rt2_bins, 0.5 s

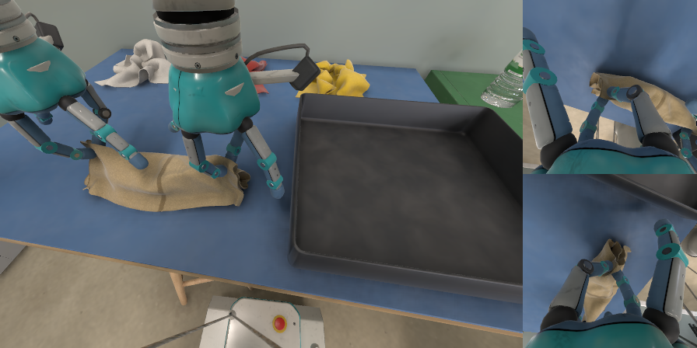R 318 68 59, -1 0 -100, -87 49 1, 1, tips 0 -3 120, 76 0 121, 0 11 123, -98 0 107. L 329 258 60, 0 -1 -100, 93 -36 0, 0, tips 0 4 120, 98 0 107, 0 -10 122, -97 0 107. Base. Head 6 52. Camera 152 8 253, 62 6 -78, 10 -100 0

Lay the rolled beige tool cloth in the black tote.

0 128 128 136 128 128 128 255 128 128 128 128 128 128 128 128 128 128 128 128 128 128 135 128 128 128 255 128 128 128 128 128 128 128 128 128 128 128 128 128 128 128 128 128
